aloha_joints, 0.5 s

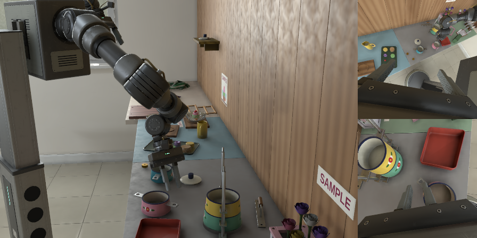R joints -5 69 -36 113 -84 -57 55, 196 -571 100, -8 -46 -88, -95 29 -7, 26. L joints 131 22 -101 144 -35 -3 -33, 322 -10 532, 11 -61 -78, -96 -27 8, 110. Torso joints 928. Base. Camera -499 -1435 659, 62 73 -28, 76 -65 -2
[2.281, 0.385, -1.767, 2.510, -0.609, -0.054, -0.571, 1.00, -0.084, 1.198, -0.621, 1.965, -1.466, -0.999, 0.965, 0.24, 0.928, 0.000, 0.000, 0.000]

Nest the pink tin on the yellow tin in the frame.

[2.283, 0.384, -1.765, 2.509, -0.609, -0.052, -0.569, 1.00, 0.345, 1.178, -1.193, 1.974, -1.457, -0.961, 1.325, 0.24, 0.927, 0.000, 0.000, 0.000]
